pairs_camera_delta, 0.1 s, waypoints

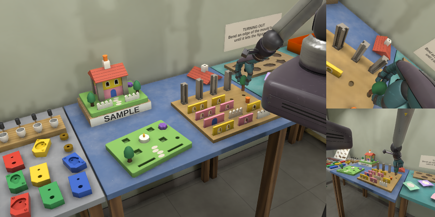R 344 -121 1306, 4 85 52, -47 -45 76, 26, tips 15 25 125, 24 66 126, 6 67 126, -10 41 60, -21 41 54. Base. Camera 671, -4 -85 -52

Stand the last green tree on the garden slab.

position x=-83 y=+14 z=-87 rotation rx=-0.1 ry=+0.0 rz=-0.1 grip=-14 thumb thumb_x=+0 thumb_y=+8 thumb_z=-1 index index_x=+0 index_y=-4 index_z=-1 middle middle_x=+0 middle_y=-4 middle_z=-2 ring ring_x=-1 ring_y=+1 ring_z=-1 little little_x=+0 little_y=+0 little_z=+0 | base forward=+0 left=+1 turn_left=+0.0
